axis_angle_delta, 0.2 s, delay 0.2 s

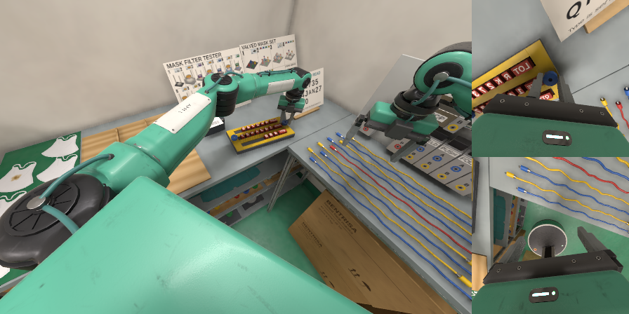R 560 -143 232, 0 0 -100, 0 -100 0, 110. L 802 135 55, -1 1 -100, 23 -97 -1, 31. Base. Head 29 51. Camera 123 37 559, 55 31 -78, 49 -87 0

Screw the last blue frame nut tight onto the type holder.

right position: 0.0 0.0 0.0; rotation: -0.56 -0.82 -0.13 0.1
left position: 0.1 0.0 0.0; rotation: -0.02 0.00 -1.00 56.4; gripper: 0.1
base: 0.0 0.0 0.0
